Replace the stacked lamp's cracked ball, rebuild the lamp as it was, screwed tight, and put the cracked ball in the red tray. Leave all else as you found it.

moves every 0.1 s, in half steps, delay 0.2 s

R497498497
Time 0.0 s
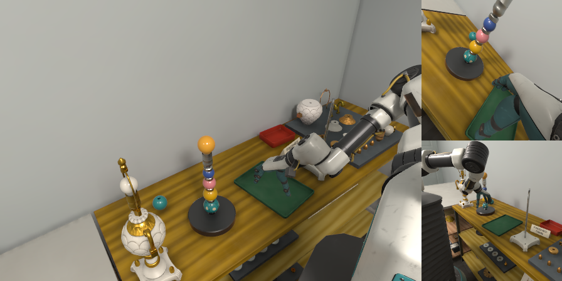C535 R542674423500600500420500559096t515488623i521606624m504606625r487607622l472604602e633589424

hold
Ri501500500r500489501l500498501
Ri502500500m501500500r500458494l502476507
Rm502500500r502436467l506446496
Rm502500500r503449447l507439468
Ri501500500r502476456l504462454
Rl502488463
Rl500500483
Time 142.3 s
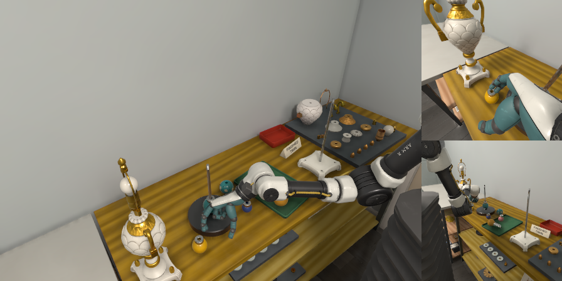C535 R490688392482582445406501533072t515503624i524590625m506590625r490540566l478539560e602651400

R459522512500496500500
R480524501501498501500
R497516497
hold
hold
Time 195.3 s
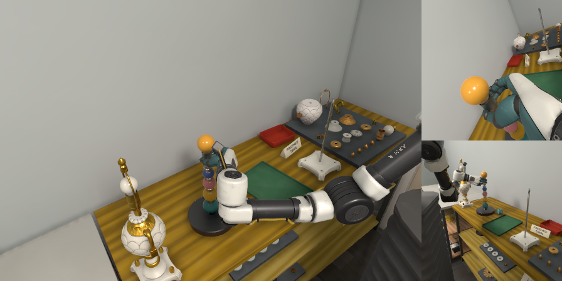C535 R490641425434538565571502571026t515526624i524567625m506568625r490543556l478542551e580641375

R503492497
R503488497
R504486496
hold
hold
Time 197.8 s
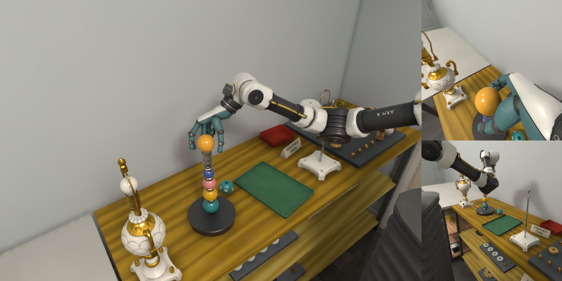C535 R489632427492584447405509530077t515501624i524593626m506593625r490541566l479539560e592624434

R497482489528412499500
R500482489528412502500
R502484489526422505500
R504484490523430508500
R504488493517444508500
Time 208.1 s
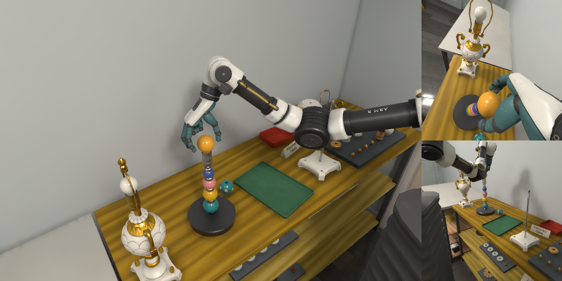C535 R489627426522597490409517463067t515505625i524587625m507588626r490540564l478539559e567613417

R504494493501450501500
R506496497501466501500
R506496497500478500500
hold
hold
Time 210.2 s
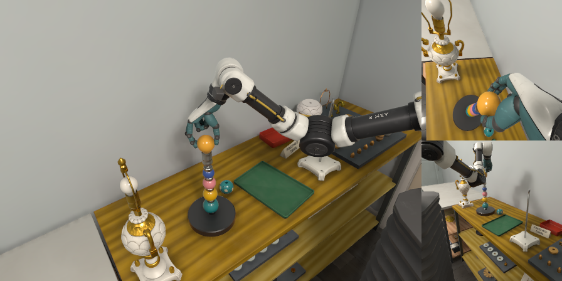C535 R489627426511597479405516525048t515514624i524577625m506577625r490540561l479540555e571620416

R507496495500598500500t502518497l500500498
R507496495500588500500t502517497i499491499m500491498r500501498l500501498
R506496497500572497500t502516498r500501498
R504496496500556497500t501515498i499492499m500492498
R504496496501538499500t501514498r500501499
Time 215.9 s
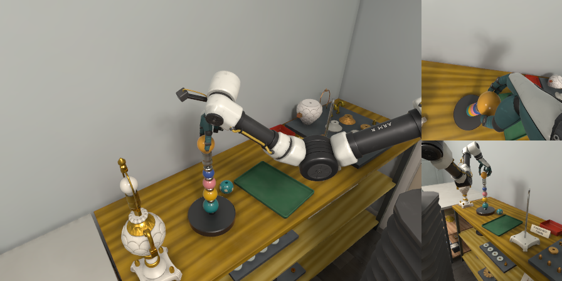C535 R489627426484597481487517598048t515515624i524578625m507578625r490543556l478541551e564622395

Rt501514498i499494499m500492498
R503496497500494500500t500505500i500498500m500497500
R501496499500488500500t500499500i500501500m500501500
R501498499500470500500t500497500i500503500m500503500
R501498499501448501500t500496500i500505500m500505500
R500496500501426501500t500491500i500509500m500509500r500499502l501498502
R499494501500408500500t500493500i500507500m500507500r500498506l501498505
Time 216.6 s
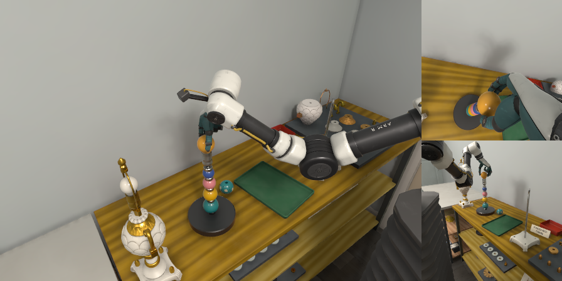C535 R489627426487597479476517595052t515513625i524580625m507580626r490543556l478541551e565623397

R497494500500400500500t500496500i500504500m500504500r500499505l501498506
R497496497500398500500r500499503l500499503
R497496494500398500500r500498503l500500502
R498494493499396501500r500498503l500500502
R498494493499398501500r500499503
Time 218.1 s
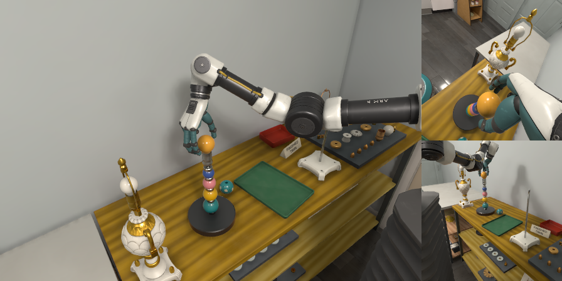C535 R489627425524597502438517424067t515506625i524588625m507588626r490540566l478539559e558598412

R503496497
hold
R503496497500502500500t500510500i500490500m500489500
R504496498500506500500t500511500i500488500m500488500
R504496498501510501500t500505500i500494500m500497500
R503496497501510501500t500503500i500501500m500500499
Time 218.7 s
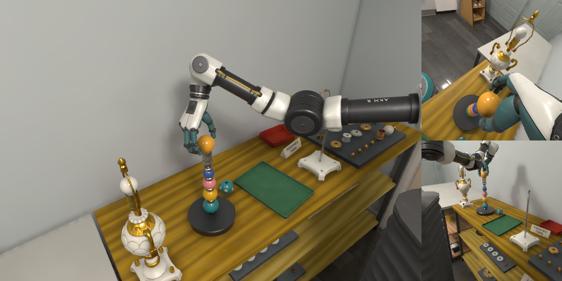C535 R489627425525597502439517423058t515510625i524583626m507583626r490540566l478539559e558597412

R503496497500516500500t501511499i499499500m500497499r500500497l501501498
R503496497500526500500t502520497i499493499m499491498
R504496498499544501500t502520497r500500497l501501497
R504496498499566501500t502523496i500489499m500489498r500500497
R504496498500586500500m500489498r500500497l500500498
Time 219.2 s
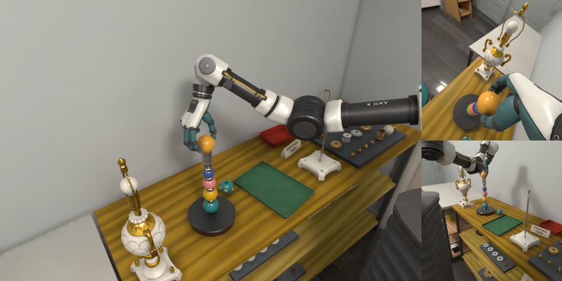C535 R489627426524597497422517440049t515515624i523578625m506578625r490540563l479540557e562605415

R504496498500596500500r500500497l500500498
R506496500499602501500i499490498r500500497l500500498
R506498500499606501500t503521496i499491498l500501498
R506498500500608500500t503519497m500490498r500501497l500501498
R507496498500608500500i499492499m500491498l500501498
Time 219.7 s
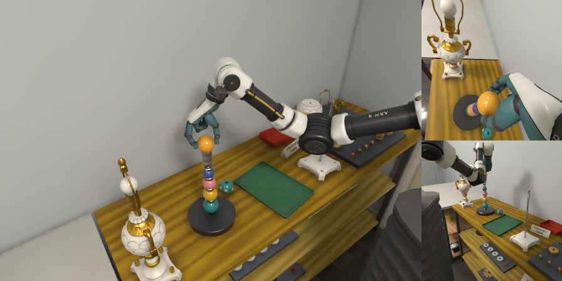C535 R489627426514597480402517514048t514515624i524578626m506578625r490540559l479540554e571618417

R506496497500604500500t502518497l500501498
R506496497501594499500r499501499
R506496497501582499500
R506496497501566499500
R503496497500550500500r500502499
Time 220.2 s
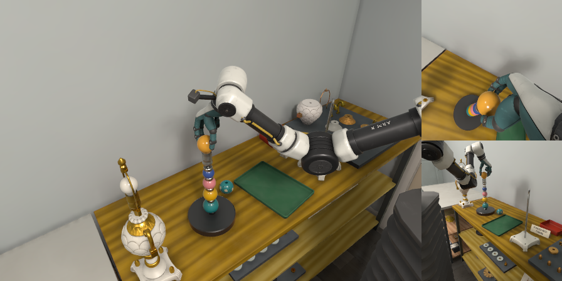C535 R489627426490597477460517590048t514515624i523578625m506578625r490542556l478542551e567624400

R503496497500532500500
R503496497501518499500
R503496497501508499500
hold
hold
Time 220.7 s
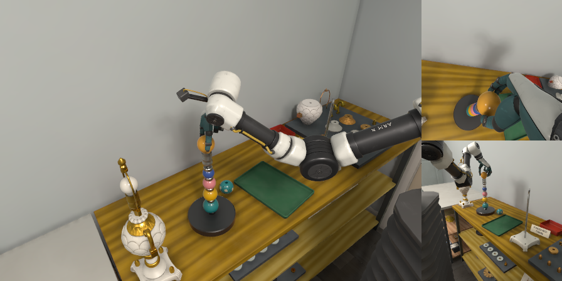C535 R489627426484597481487517598048t514515624i523578625m506578625r490543556l478542551e565623396

hold
hold
R501496499
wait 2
R500496500500496500500t501511499i500495500m500494499
R500496500500486500500t500502500i500499500m500499500
R500496500500468500500t500498500i500502500m500502500
R499496499500446500500t500497500i500504500m500504500
R499496499500422500500t501493500i500508500m500508500r500499501l500499501
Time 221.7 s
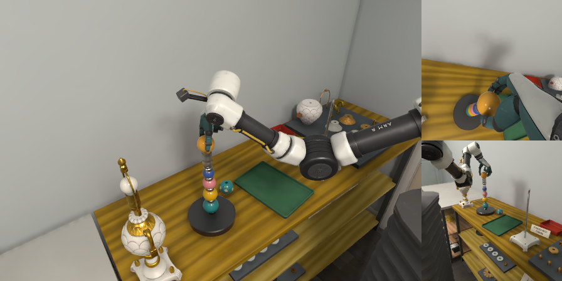C535 R489627426486597480480517596050t514513625i524578626m506578626r490543556l478542551e565623397

R499496499501406501500t501492500i500508500m500509500r500499502l500500503
R499496499501402501500t501495500m500506500r500498506l500499504
R498496496500398500500r500499504l501497504
R498494496500398500500r500499507l501498505
R498494496499398501500r500499505l500500503
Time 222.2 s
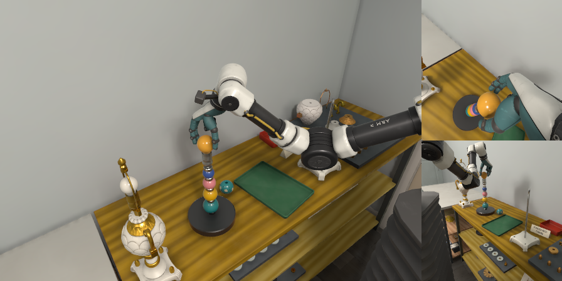C535 R489628426505597477417517553067t515505625i524587626m506588625r490541560l478541554e571622412

R498496493499398501500l500500503
R498496493500402500500
R500494494500410500500r500500501
R503494494499422501500l501500501
R504496493499436501500
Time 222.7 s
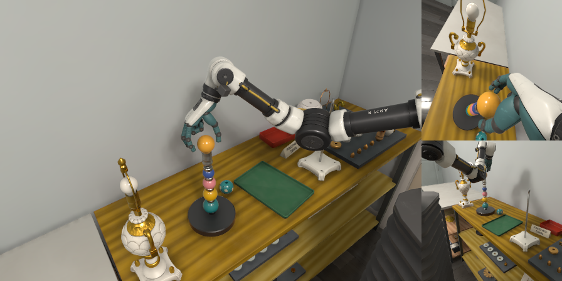C535 R488628426522597489406518471067t515505625i524588626m506588625r490540565l478539559e567613417

R504496496501450501500
R504494496501466501500
R504496496500478500500
hold
hold
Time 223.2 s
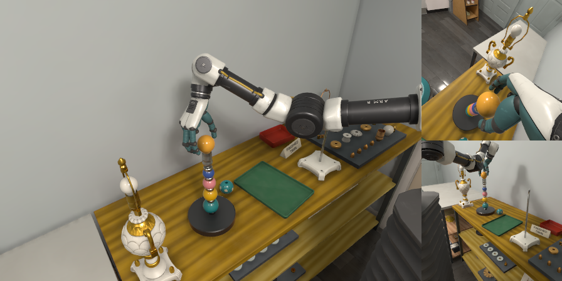C535 R488627426524597501435517426067t515505625i524588626m506588625r490540566l479539560e559599413

R504496498501500501500
hold
hold
R506496497500504500500t500506500i500495500m500494500
R506496497501508499500t500512500i500489500m500488500
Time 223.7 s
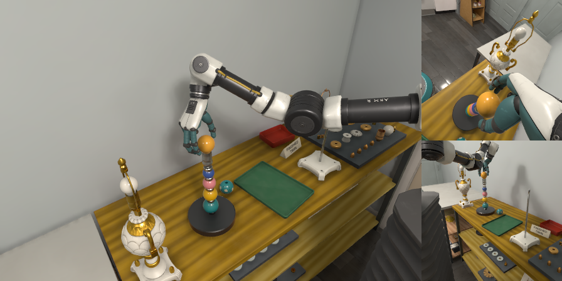C535 R488627426524597502439517423067t515505625i524588626m506588625r490540566l479539560e558598412

R504496498501508499500t500506500i500494500m500493500
R503496497500510500500t500505500r500500499l500500499
R504496498499522501500t500512498i500496499m500496498r500500497l500500498
R504496498500536500500t501521497i499492499m500492498l500500497
R503496500500558500500t502521497i499491499m500492498r500500497l501500497
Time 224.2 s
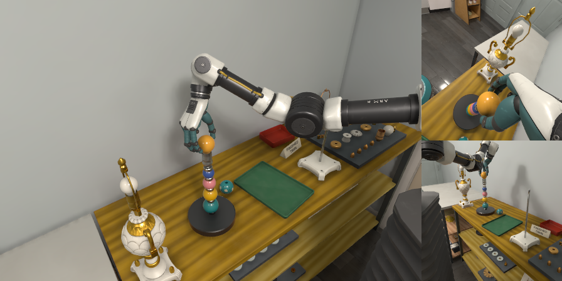C535 R489627426525597500432518428052t515513625i524580626m506580626r490540566l479539559e560602414

R503496500500578500500t502522496i499489499m500489498r500500497
R506496500500592500500t502522496i499489499m500489498r500500497l501501498
R506498500500600500500r500500497l500500498
R506498500500604500500r500500497l500500498
R506498500500606500500t502521496l500500498
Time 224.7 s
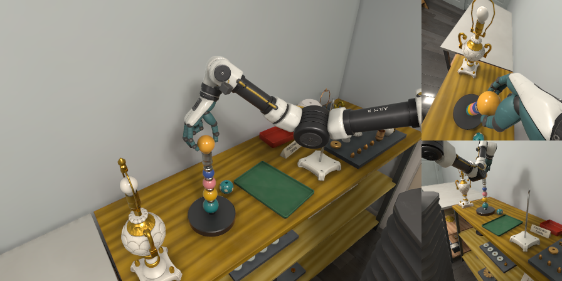C535 R489627426521597487404518478048t514516624i524578625m506578625r490540561l479539556e568614417

R506498500500610500500t502520497i499490499m500490498r500501497l500501498
R507498498500608500500t502519497i499491499l500501498
R506498497500600500500m500491498
R506498497501588499500t502517497i499492499m500492498r499501499l500501499
R506498497501570499500
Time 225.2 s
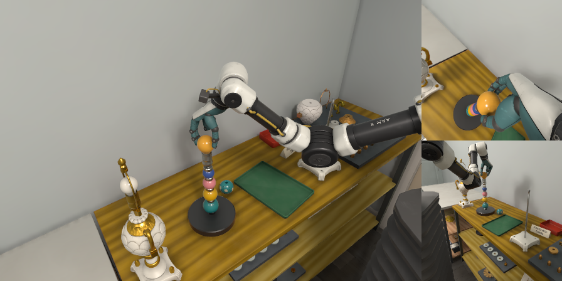C535 R489627426499597475429517568048t514515624i524578626m506578625r490541557l479540552e570624408

R504498498501556499500t502516498i500493499r500501499l500501499
R504496498500538497500m500493498r500502499
R503496497500524497500
R501496499501512499500i499493499
hold
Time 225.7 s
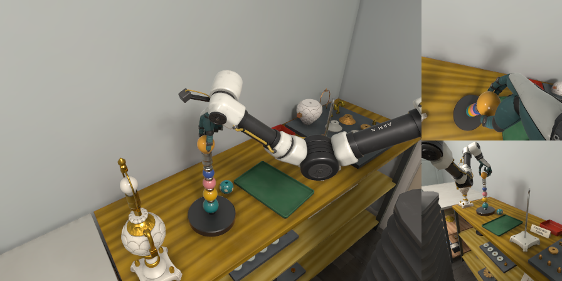C535 R490627426486597480481517597048t515515624i524578625m506578625r490542556l478542551e565623397

hold
R501496499500496500500t502514498i499494499m500494499
R501496499500488500500t501505500i500498500m500498500
R501496499500468500500t500499500i500501500m500501500
R500498500500446500500t500497500i500503500m500503500
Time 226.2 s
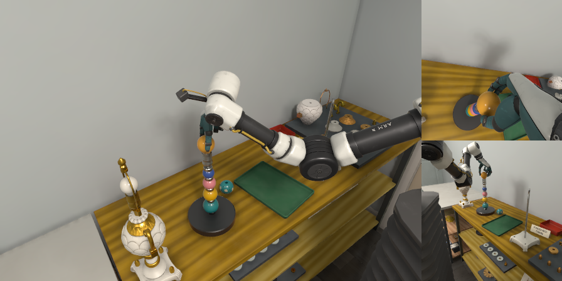C535 R489627426485597481486517598048t514514624i524578625m506578625r490543556l478542551e565622396

R499498499500422500500t500495500i500505500m500505500
R499496499500406500500t500491500i500509500m500509500r500499502l500499501
R499494499500400500500t500494500r500498506l501498505
R498496496500400500500i500504500r500498504l500498504
R498496496499398501500r500497504l501499506
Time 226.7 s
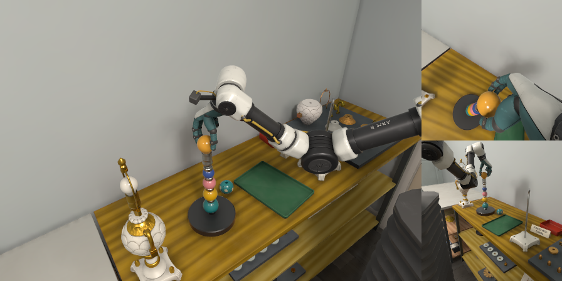C535 R489628426499597476435517574060t515509625i524583626m506583625r490543556l478542551e569624406

R498494493499398501500r500499505
R498494493499398501500t500501500l501500504
R498496493499402501500
R501496496500410500500r500500502
R503496494500420500500r500500501
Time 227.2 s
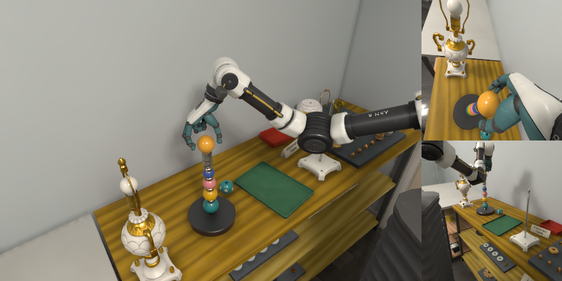C535 R489628426519597485402518489067t515505625i524588626m506588625r490540564l479539558e569616417

R504494493499436501500
R504494493500450503500
R506496497501464501500
R504496498500478500500
R503496497500490500500
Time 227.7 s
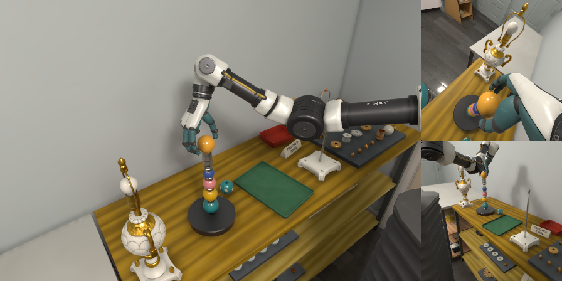C535 R489627426524597500434517427067t515506625i524588626m506588625r490540566l479539559e559600413

hold
hold
hold
R506496497501504501500t500511500i500489500m500488500
R504496496501508501500
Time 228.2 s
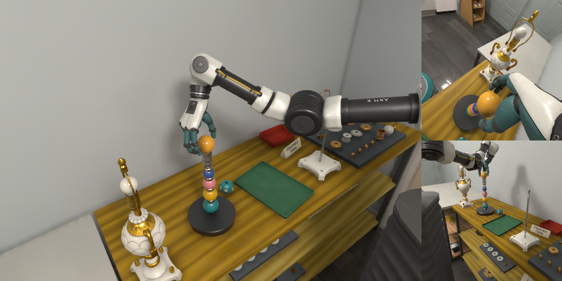C535 R489628426524597502439517423067t515506625i524588626m506588625r490540566l479539559e558598412

R504496496500510500500t501500500i500499500m500497500
R503496497500512500500t501504499i500501499m500500499r500500499
R504496498500520500500t501513498i499497499m500497498r500500497l500500498
R504496498500534500500t501523497i499489499m500490498
R503496500500558500500r500500497l501500497
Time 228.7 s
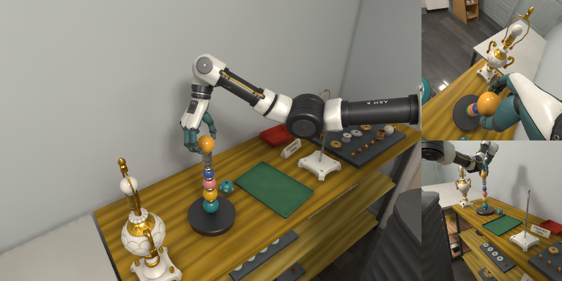C535 R489628426524597500432517429053t515512624i524581625m506580625r490540565l479539559e559601413

R503496500500580500500t502522496i499490499m500489498r500500497
R504498501500592500500t502522496i499489499m500488498l501501498
R504498501500600500500r500500497l500500498
R506498500500606500500l500500498
R506498500500610500500i499490498m500489497r500501497l500500498
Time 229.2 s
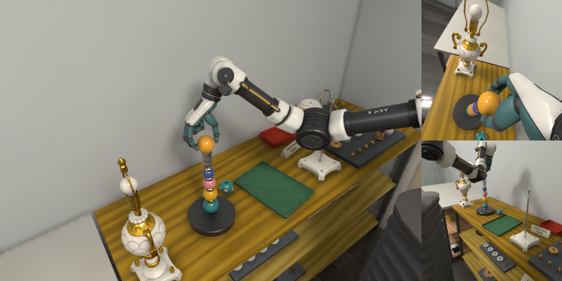C535 R489627426518597484402517495048t515515624i524578625m506578625r490540561l479540555e570617417

R506498500500610500500t502520496l500501498
R507498498500608500500t502520497i499491499m500490498r500501498l500501498
R507498498500598500500t502520497i499492499m500491498l500501498
R507498498500586500500r499501499
R506498497501570499500l500501499
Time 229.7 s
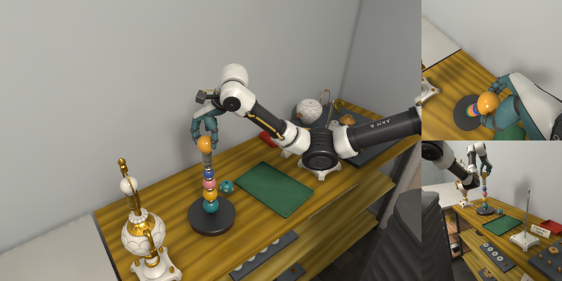C535 R489628426497597476436516575048t515515624i524578625m506578625r490541557l478541552e570625407

R506498497500556497500
R506498497500538497500t501519497r500501499
R504498498501526499500
R504498498500512500500
hold
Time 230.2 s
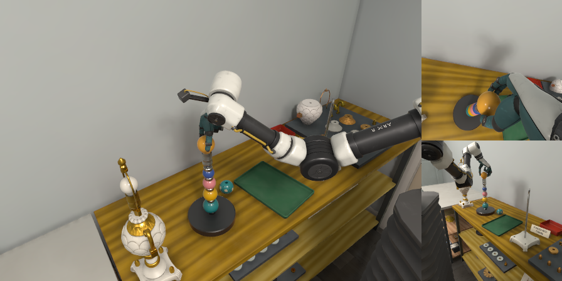C535 R489628426485597481484517597048t516515624i524578625m506578625r490542556l478542551e565623396

hold
R503496497500494500500t500515498i500494499m500493499r500501500
R501496499500486500500t500506500i500498500m500497500
R501498499500468500500t500499500i500501500m500501500r500499500
R500498500500446500500t500497500i500503500m500503500r500499500
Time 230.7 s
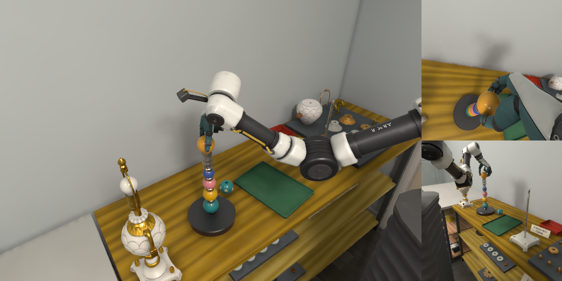C535 R490628426485597481484517597048t516515624i524578625m506578625r490543556l478542551e565623396

R499498499500424500500t500496500i500505500m500505500
R499496499500406500500t499491500i500509500m500509500r500498502l500500502
R497494497501400501500t499493500i500507500m500507500r500499506l501498505
R498494496501400501500t499496500r500499506l500499503
R498494496500398500500l501498505
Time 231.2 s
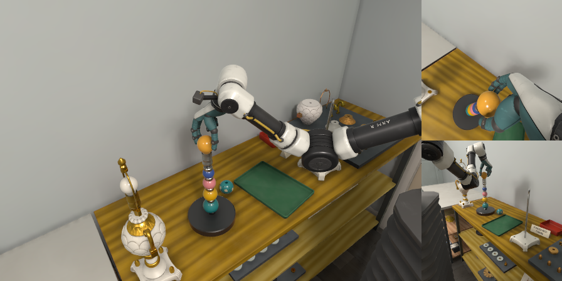C535 R489628426501597476428517568063t516507625i524586625m506585625r490541557l478542552e570625406

R497494494500396500500t500501500r500500502l500499504
R498494493499398501500r500500502
R498494493499402501500r500500502
R500494494500410500500r500500502l501500501
R501494493500420500500r500500502
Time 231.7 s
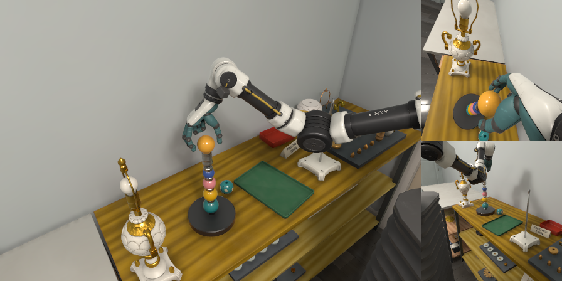C535 R489628426520597487404518480067t515506625i524588625m506588625r490540564l478539559e569616417

R503494494499436501500
R504496496499450501500
R506496497501466501500
R504494496501480501500
R504496496500490500500
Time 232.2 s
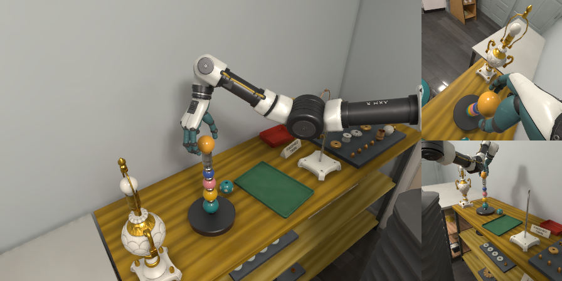C535 R489628426524597501435517426067t515506625i524588625m506588625r490540566l479539559e559600413

hold
hold
hold
R503494497501504501500t500511500i500488500m500489500
R501494499501508501500
R501496499500510500500t500510500i500494500m500495500
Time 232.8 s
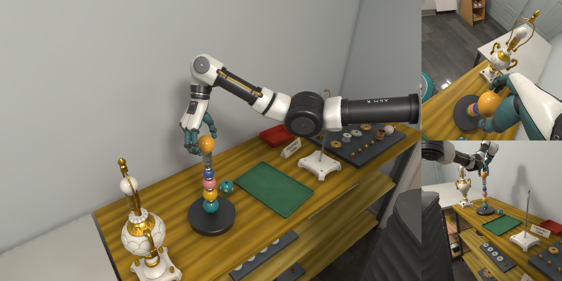C535 R489628425524597502439517423067t515506625i524588625m506588625r490540566l479539559e558598412

R503498497500512500500t500499500m500500499
R504496498500520500500t500507499i499497499m500497499r500500499l500500499
R504496498500536500500t501515498i499492499m500492499r500500497l500500497
R503498500500558500500t502521496i499489498m500490498
R504496501500578500500i499490499r500500497
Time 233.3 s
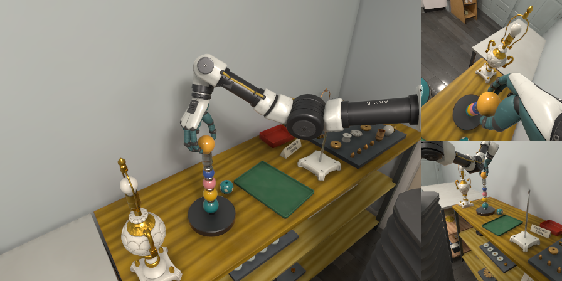C535 R489628426524597500430517430051t515513625i524579625m506579625r490540566l479539559e560602414

R506496503500592500500t502523496i499488499m500489498r500500497l501501498
R507498501500600500500t502522496l501501498
R506498500500606500500i499488498r500500497l500501498
R506498500500608500500t501520496r500500497l500500498
R507498498500608500500t501519497i499490498m499490497l500500498
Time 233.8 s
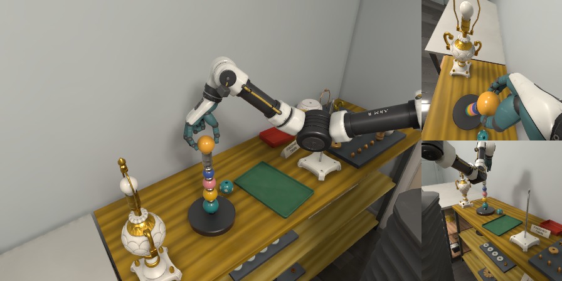C535 R489628426517597484402517496048t515515624i524577626m506578625r490540561l479540555e570617417

R507498498500608500500t502518498m499491498r500501498l500501498
R508498497500600500500t502517498i499491499l500501498
R508498497499588499500r500501498
R506498497499570499500t501517498m500492498r499501499
R506498497501554499500t501516498i499491499
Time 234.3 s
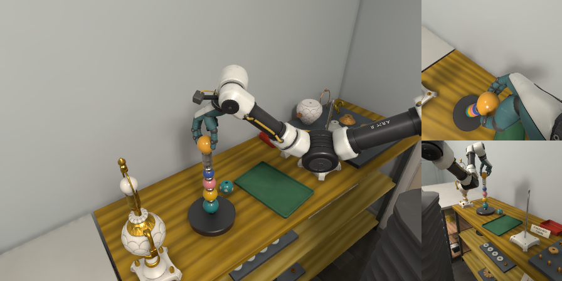C535 R489628426492597477449516585048t515514624i524577625m506577625r490541557l479541552e568625401

R504496496501538499500i499492499r499502499
R504496496501524499500t500515498
R503498497500512500500m500493499
hold
hold
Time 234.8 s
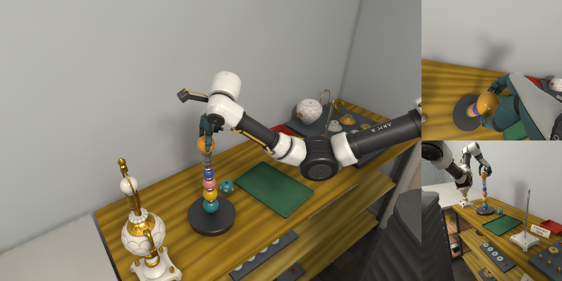C535 R489628426485597482485516598048t515514625i524577626m506577625r490543556l478541551e565623396

R503496497500494500500t501512499i499494499m500494499
R503496497500486500500t500504500i500498500m500498500
R501498499500466500500t500499500i500501500m500501500
R500498500501446499500t500497500i500503500m500503500
R499496499501424499500t500495500i500505500m500505500
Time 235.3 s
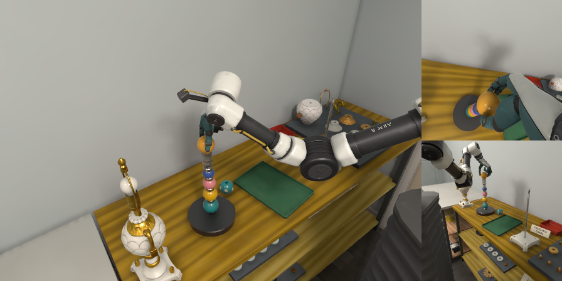C535 R489628426485597481482516597049t515513625i524577626m506578625r490543556l478541551e565623396

R499496499500408500500t500491500i500511500m500510500r500499502l500499503
R499494499500400500500t500494500i500508500m500508500r500498506
R497496497500398500500t500498500r500499504l501497504
R497494494500396500500m500501500l501499505
R497494494499398501500r500498504
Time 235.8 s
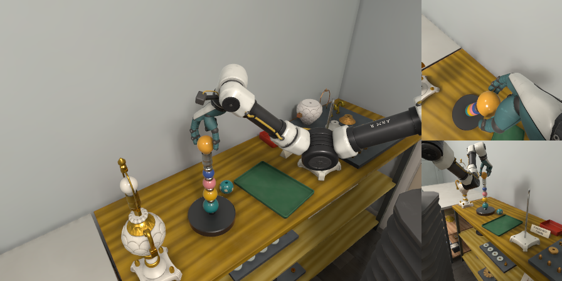C535 R489628426505597477417517553068t515505625i524588626m506588626r490541560l478540554e571623412

R498494496497400500500
R500494494500400500500l500500502
R500494494500408500500r500500502
R501494493500420500500
R503494494499436501500r500501501
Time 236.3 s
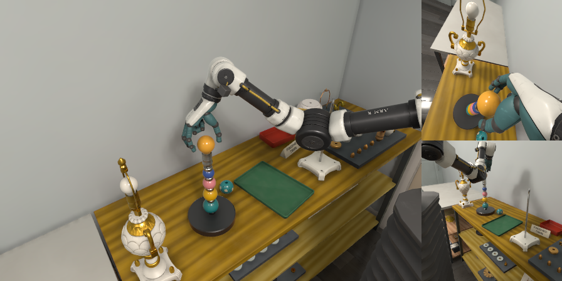C535 R489628426523597491409518463067t515506625i524588626m506588626r490539564l478539559e565610416

R504496496500450503500r500501501
R506496497501466501500
R504496496500480500500
R504494496500490500500
hold
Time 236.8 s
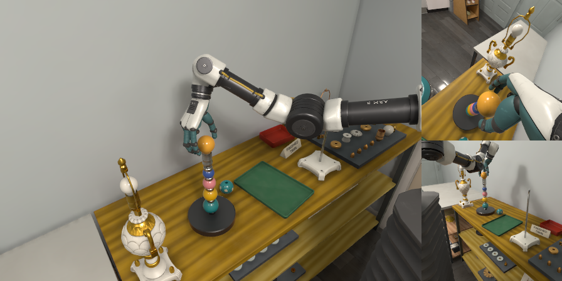C535 R489628426524597502437517424067t515506625i524588626m506588626r490540566l478539559e559599412

hold
hold
R504498498500504500500t500511500i499489500m500488500
R504500498500508500500
R504498498500510500500t500510500i500490500m500495500
R504496498500512500500t500498500i500499500m500499500
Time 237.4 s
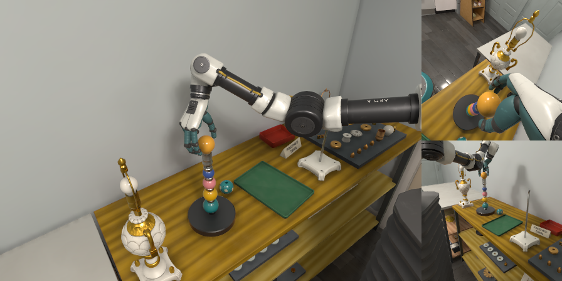C535 R489628426524597502438517423063t515508625i524586626m506586626r490540566l478539559e558599412

R504496498500520500500t501506499i500497499m500496498r500500499l501500499
R504496498500534500500t502515498i499493499m500491498r500500497l501500497
R504496501500554500500t502522496i499490498m500489497
R504496501501574501500r500500497
R504496501501588501500t501522496i499488498m500487497r500500497l501500498
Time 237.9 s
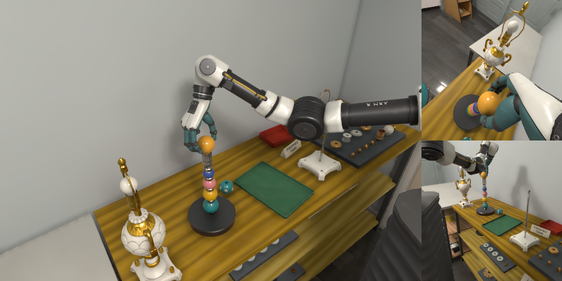C535 R489628426525597498425518436049t515514624i524578625m506578625r490540565l479539558e562604414

R506496503500598500500l501501498
R506496503500602500500r500500497l501501498
R506496503500600500500r500500497l500500498
R507496501499592501500
R506496500499580501500t501520497m499488498r500501497l500500498
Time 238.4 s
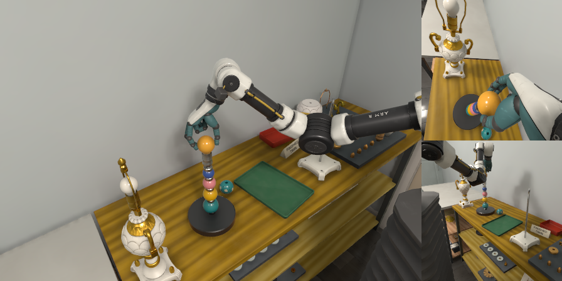C535 R489628426515597481402517512048t516515624i524578625m507578625r490540561l479540555e571620417

R506496500500564500500
R506496500501550499500t500519497i498490499m500489498l500501498
R506496500501536499500t500518497m500490498r500501499
R504496498500522500500t499517497i499491499m500491498l500501499
Rt499516498i499492499m500492498r499502499l500501499
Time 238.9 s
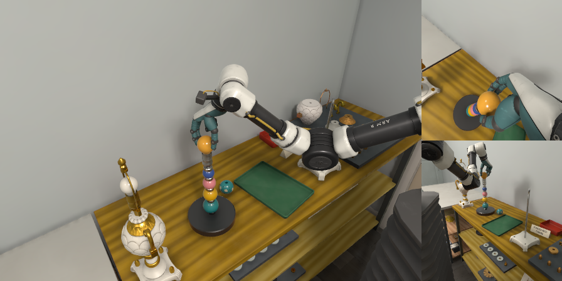C535 R489628426499597476432517571048t516514625i524577625m506577626r490541557l479540552e570625407

Rt499515498
Rt500514498i499493499
hold
R504496498501502499500
R504496498501514499500t500516498
R504498498500530500500t499517498i499492499
